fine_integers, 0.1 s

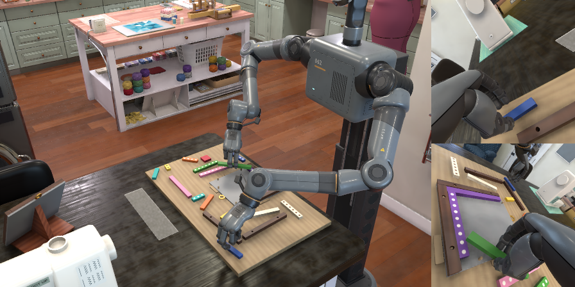R 427 -166 63, 3 2 -100, 68 73 3, 13, tips 17 32 123, 25 61 124, 6 61 124, -14 42 56. L 658 195 59, 4 1 -100, -97 -25 -4, 24, tips 17 -26 124, 25 -67 125, 6 -67 125, -13 -40 67. Base. Camera 1130 1016 997, -40 -76 -52, -88 48 -2
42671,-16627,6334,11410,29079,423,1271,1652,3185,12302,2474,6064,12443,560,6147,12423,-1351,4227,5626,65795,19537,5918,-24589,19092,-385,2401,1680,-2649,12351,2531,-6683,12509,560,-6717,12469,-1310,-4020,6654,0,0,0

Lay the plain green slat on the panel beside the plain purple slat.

42941,-13629,6420,8970,29947,445,0,1765,4192,12074,2376,5486,12253,560,5746,12280,-1338,4232,5616,65806,19560,5913,-24593,19099,-390,2405,1692,-2656,12353,2539,-6676,12510,560,-6758,12469,-1327,-3985,6631,-5,0,-3
